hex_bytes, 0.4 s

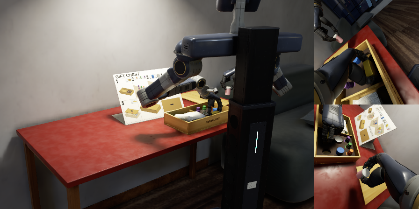R 449 542 1987, -6 100 0, -100 -6 2, 24, tips 15 25 124, 24 63 125, 6 64 125, -10 42 56, -22 42 51. L 332 631 1766, 7 100 1, -77 6 -63, 56, tips 16 -10 124, 24 -80 125, 6 -81 125, -11 -42 56, -22 -42 51. Base. Camera 1452, 0 31 95, 100 0 0

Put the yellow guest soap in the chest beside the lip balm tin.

800800800800800800E7F8008008008008008008008008008008008008008008007FF8018B2800800800929800800800800800800800800800800800800800800800800800800
